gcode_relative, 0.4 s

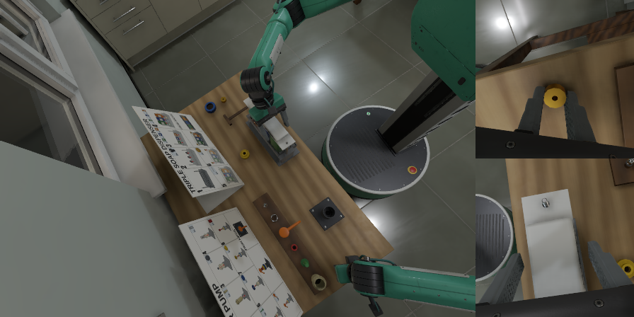R 607 -102 167, -7 46 -88, 99 15 0, 76. L 606 404 23, -1 1 -100, 95 -30 -1, 24. Camera 760 226 958, 2 -35 -94, -90 41 -17

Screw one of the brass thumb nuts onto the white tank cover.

T1 G91 G1 X5.1 Y-18.7 Z43.2 A-0.8 B-0.1 C-0.3 S76.0
T2 G91 G1 X-0.2 Y-33.5 Z29.1 A-0.1 B0.1 C-0.2 S0.0
